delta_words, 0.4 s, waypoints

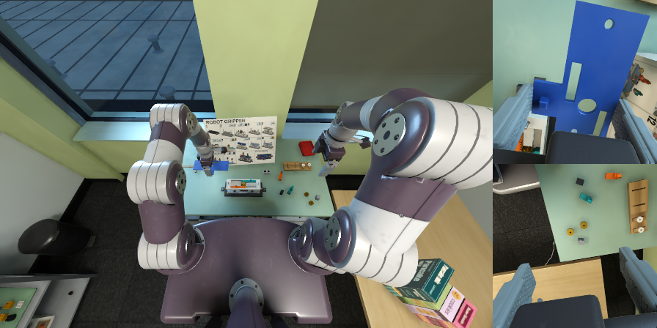R 278 521 338, 0 100 0, 1 0 100, 94. L -193 759 461, -1 100 0, 2 0 100, 88. Base. Head 0 58. Camera 915, 0 85 53, 100 0 0

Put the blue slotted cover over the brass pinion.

R right 1 tipaway 0 open 1 L right 149 down 20 near 68 ccw 1 tipright 1 close 10 B500500500
